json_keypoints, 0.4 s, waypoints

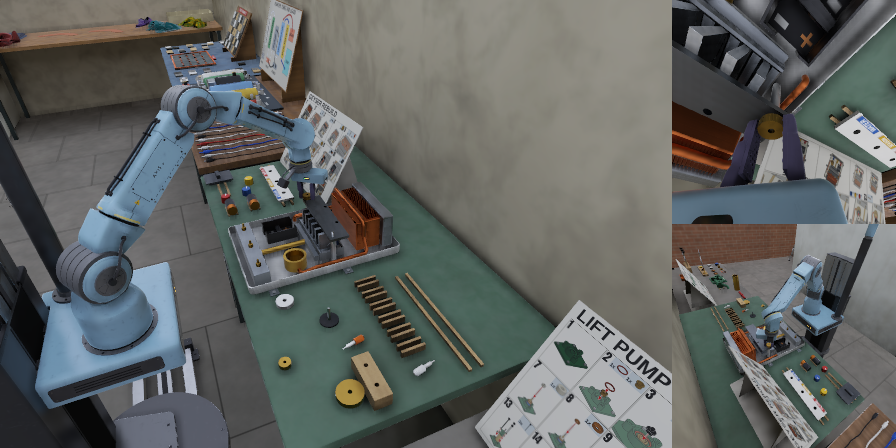R 607 249 105, 1 0 -100, -77 64 -1, 25. Base. Camera 284 -844 772, 30 77 -57, 92 -38 -3
{"arm": {"points": [606.4, 249.0, 225.3, 624.6, 234.4, 105.5, 589.6, 263.3, 105.2]}, "base": [0.0, 0.0, 0.000]}

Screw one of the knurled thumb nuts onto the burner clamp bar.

{"arm": {"points": [615.8, 251.4, 223.3, 615.7, 240.9, 103.3, 616.9, 260.8, 103.2]}}
